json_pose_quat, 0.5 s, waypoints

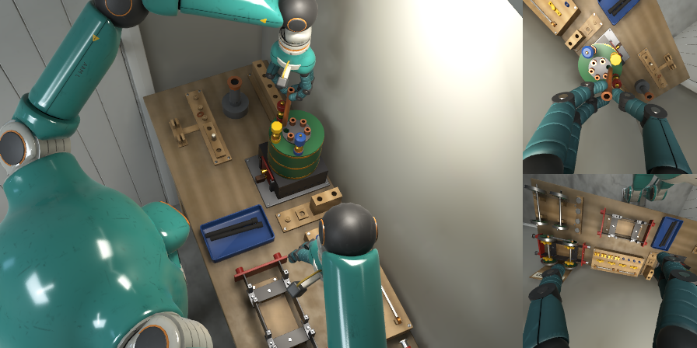R 294 -303 405, 1 0 -100, 0 100 0, 126, tips 0 -75 146, 12 74 147, -12 74 147. L 528 82 349, 2 3 -100, -53 85 1, 2, tips 0 10 145, 12 -11 146, -12 -7 146. Base. Camera 30 -445 1277, 31 38 -87, 80 -61 2
{"right": {"position": [0.294, -0.303, 0.405], "rotation": [0.004, 0.000, 1.000, -0.002], "gripper": 0.126, "thumb": [0.000, -0.075, 0.146], "index": [0.012, 0.074, 0.147], "middle": [-0.012, 0.074, 0.147]}, "left": {"position": [0.528, 0.082, 0.349], "rotation": [0.016, -0.278, 0.961, 0.009], "gripper": 0.002, "thumb": [0.000, 0.010, 0.145], "index": [0.012, -0.011, 0.146], "middle": [-0.012, -0.007, 0.146]}, "base": [0.000, 0.000, 0.000]}

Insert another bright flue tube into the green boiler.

{"right": {"position": [0.295, -0.302, 0.405]}, "left": {"position": [0.529, 0.083, 0.329], "rotation": [0.000, -0.278, 0.961, -0.012], "gripper": 0.000, "thumb": [0.000, 0.002, 0.141], "index": [0.012, -0.002, 0.142], "middle": [-0.012, -0.002, 0.145]}}
